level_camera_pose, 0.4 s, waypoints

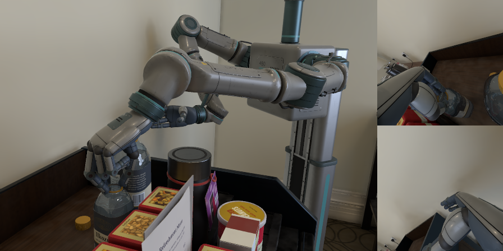R -73 274 1017, -40 1 -92, -92 0 40, 93, tips 15 -10 122, 21 103 119, 4 105 123, -13 105 119, -28 102 98. L -131 268 540, 0 100 0, 87 0 50, 18, tips 16 -28 122, 23 -60 122, 5 -63 123, -8 -30 73, -17 -31 64. Camera 447, 1 28 96, 100 -2 0
R482568504460501408408500540093t500500500i500500500m500500500r500500500l500500500 L467567385500600500587500550018t500500500i500500500m500500500r500500500l500500500

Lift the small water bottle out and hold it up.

L468566385500600500587500550004t502479492i498509498m500511495r500502494l501500495
